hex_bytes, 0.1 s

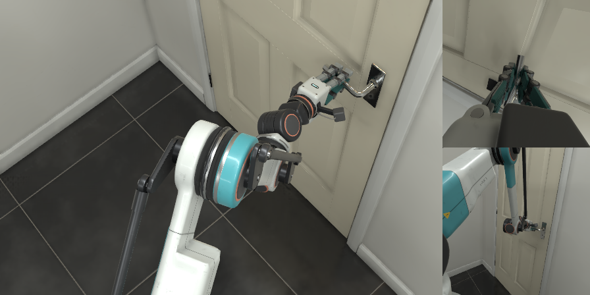R 192 1193 802, 60 35 72, 20 -94 28, 15. Camera 2212, -7 88 46, 100 8 0

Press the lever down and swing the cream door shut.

7F78077EC800800800B36
